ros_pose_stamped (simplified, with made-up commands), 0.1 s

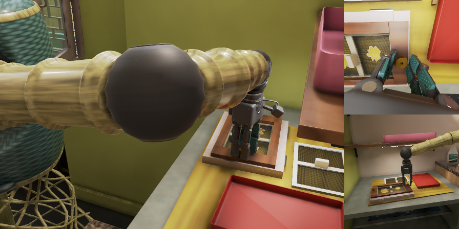R 709 -141 70, 0 0 -100, -67 -74 0, 36. Camera 456 -902 564, 7 89 -45, 100 -7 0
pose: {position: {x: 0.7089, y: -0.1409, z: 0.0702}, orientation: {x: 0.933, y: -0.359, z: 0.000, w: 0.001}}
gripper: {position: 0.0361}

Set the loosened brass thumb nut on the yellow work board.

pose: {position: {x: 0.7083, y: -0.1412, z: 0.0700}, orientation: {x: 0.934, y: -0.358, z: 0.000, w: 0.001}}
gripper: {position: 0.0131}
